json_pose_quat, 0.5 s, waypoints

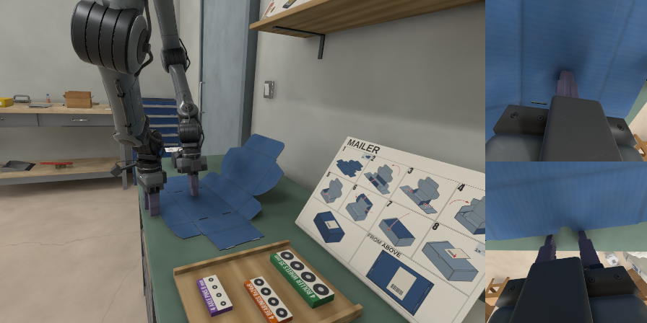R 2 -23 13, 2 -1 -100, 29 -96 2, 40. L 145 64 18, 6 -23 -97, -97 -23 0, 0. Base. Camera 5 -790 395, 33 90 -29, 94 -33 6
{"right": {"position": [0.002, -0.023, 0.013], "rotation": [0.008, 0.989, 0.148, 0.010], "gripper": 0.040}, "left": {"position": [0.145, 0.064, 0.018], "rotation": [0.075, 0.777, -0.617, 0.095], "gripper": 0.000}, "base": [0.000, 0.000, 0.000]}

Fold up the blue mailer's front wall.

{"right": {"position": [0.008, -0.021, 0.015], "rotation": [0.047, 0.992, 0.114, 0.024]}, "left": {"position": [0.145, 0.064, 0.012], "rotation": [0.077, 0.777, -0.617, 0.096]}}
